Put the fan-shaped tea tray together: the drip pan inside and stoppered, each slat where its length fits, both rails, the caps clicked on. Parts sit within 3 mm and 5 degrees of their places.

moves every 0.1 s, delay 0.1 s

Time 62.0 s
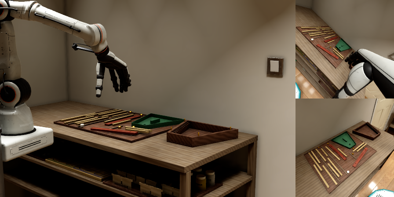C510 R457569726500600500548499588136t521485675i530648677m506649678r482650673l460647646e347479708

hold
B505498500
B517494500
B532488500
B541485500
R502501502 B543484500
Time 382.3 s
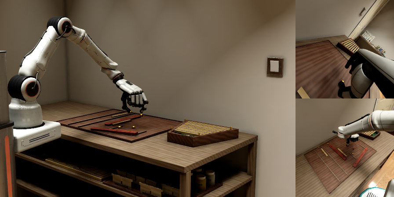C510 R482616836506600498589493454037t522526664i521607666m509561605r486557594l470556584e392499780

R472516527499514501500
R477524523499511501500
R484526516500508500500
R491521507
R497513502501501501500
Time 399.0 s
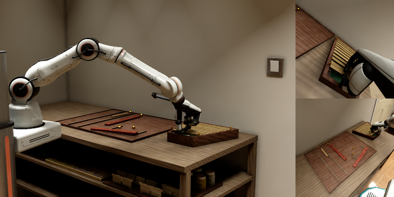C510 R548628762504600505565493576000t524551655i526580657m509564589r485561579l469559572e434522733

hold
hold
hold
hold
R499500500500501500500
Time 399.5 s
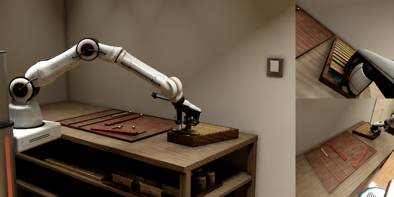C510 R548628762504600505565493576000t524551655i526580657m509564589r485561579l469559572e434522733

R499500499500502499500
R499500498
R498499498501501500500
R497500498
R497499498500500500500
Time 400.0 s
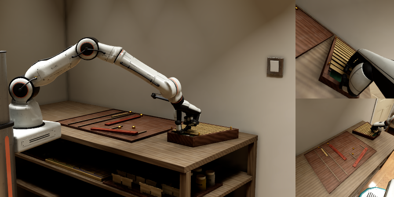C510 R548628762504600506567493574000t524551655i526580657m509564589r485561579l469559572e434521733

R498499499
hold
R499500500
R500500500
R500500501
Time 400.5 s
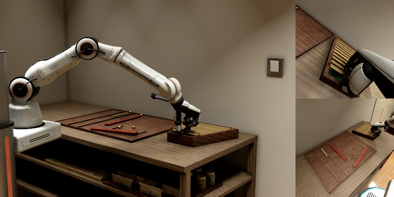C510 R547628761504600506566493574000t524551655i526580657m509564589r485561579l469559572e434521733

R499500501
R499501500
R499501500
hold
hold
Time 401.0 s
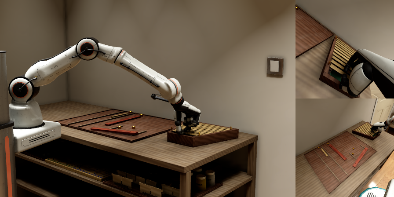C510 R548629761505600506566493574000t524551655i526580657m509564589r485561579l469559572e434522733

R499499500t501503498i500498499
Rt500501500i500499500
Rt500499500i500501500
Rt500498500i500502500
Rt500497500i500503500
Rt500496500i500504500
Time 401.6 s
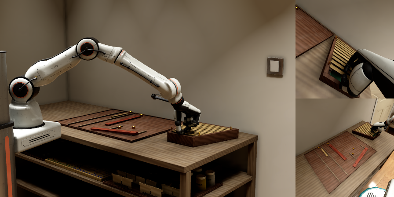C510 R548629761504600506566493574001t524550655i526581657m509564589r485561579l469559572e434522733

Rt500498500i499504500
Ri499504500
hold
hold
R499498500i500501501r501500500l499500500
